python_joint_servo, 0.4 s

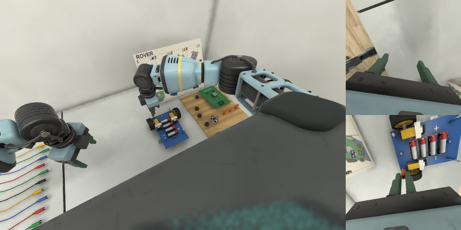R joints 95 24 -91 79 78 -81 -34, 545 -127 860, 1 -1 -100, -100 0 -1, 12. L joints 102 40 -96 113 -99 82 135, 432 163 911, 1 0 -100, 88 -47 1, 78. Torso joints 463. Base. Camera 143 -34 1371, 52 -27 -81, -46 -89 0
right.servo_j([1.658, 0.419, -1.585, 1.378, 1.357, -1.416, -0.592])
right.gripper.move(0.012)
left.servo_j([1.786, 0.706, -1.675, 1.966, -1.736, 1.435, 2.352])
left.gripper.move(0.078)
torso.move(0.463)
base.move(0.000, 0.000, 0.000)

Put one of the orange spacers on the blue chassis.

right.servo_j([1.647, 0.414, -1.587, 1.363, 1.354, -1.407, -0.600])
right.gripper.move(0.000)
